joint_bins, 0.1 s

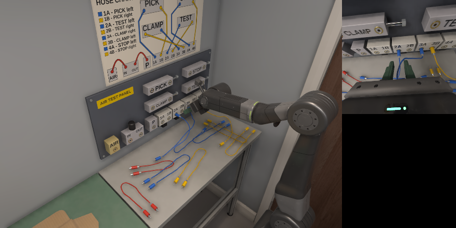R joints 1 16 83 2 36 -3, 636 -75 179, 71 0 -71, 0 -100 0, 27. Torso joints 219. Base. Camera 33 640 804, 58 -58 -57, -70 -71 0

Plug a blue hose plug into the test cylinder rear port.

128 128 128 128 128 128 62 128 128 128 128
